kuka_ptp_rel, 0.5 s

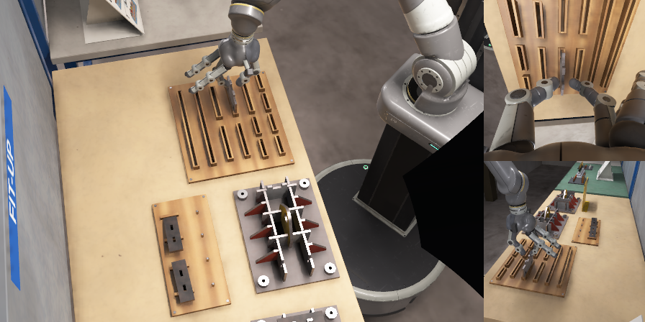R joints 92 35 29 112 -33 39 -23, 277 -483 106, 10 -6 -99, 80 -58 12, 17, tips 0 -21 175, 30 125 157, 0 19 178, -30 125 157. Torso joints 837. Base. Camera 1134 242 1477, -41 -33 -85, -66 75 3

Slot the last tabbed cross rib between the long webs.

PTP_REL {A1 -2.44, A2 5.38, A3 -3.67, A4 -0.45, A5 -2.10, A6 -6.38, A7 3.52}
GRIP(16.3)
SET_torso({t1 1.0})
